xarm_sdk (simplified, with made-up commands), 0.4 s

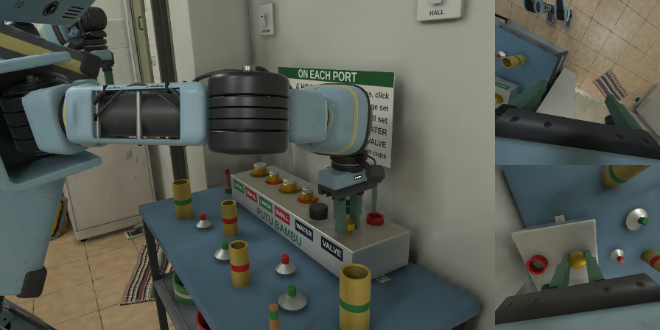R 503 -488 104, 0 0 -100, -98 18 0, 27. L 362 300 347, 0 1 -100, 0 100 1, 110. Base. Camera -90 -898 463, 61 73 -30, 75 -66 -7
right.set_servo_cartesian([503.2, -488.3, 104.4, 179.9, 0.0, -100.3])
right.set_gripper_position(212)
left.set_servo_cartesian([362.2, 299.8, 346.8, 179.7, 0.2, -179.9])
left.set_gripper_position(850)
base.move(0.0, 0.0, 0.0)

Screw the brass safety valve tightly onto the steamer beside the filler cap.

right.set_servo_cartesian([503.3, -488.2, 104.6, 179.9, 0.0, -100.3])
right.set_gripper_position(305)
left.set_servo_cartesian([362.4, 299.9, 346.4, 179.7, 0.2, -179.9])
base.move(-0.1, -0.1, 0.0)
